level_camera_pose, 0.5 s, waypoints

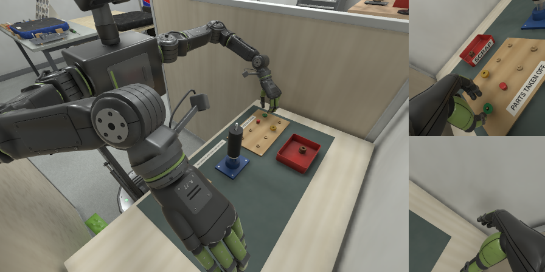R -1 334 132, 0 100 0, 77 0 -64, 96, tips 15 -12 123, 21 106 124, 4 106 125, -13 107 122, -28 104 102. L 293 584 822, 1 100 -2, -48 3 88, 34, tips 15 -23 124, 24 -71 126, 6 -72 125, -10 -40 66, -22 -39 59. Base. Camera 645, -2 68 73, 100 3 0
R500584283500600500577500436096t500500500i500500500m500500500r500500500l500500500 L573646456501600498452503588034t500500500i500500500m500500500r500500500l500500500 B500500500

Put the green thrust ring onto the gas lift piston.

L573648456502600498452503588034i499501500m500500499
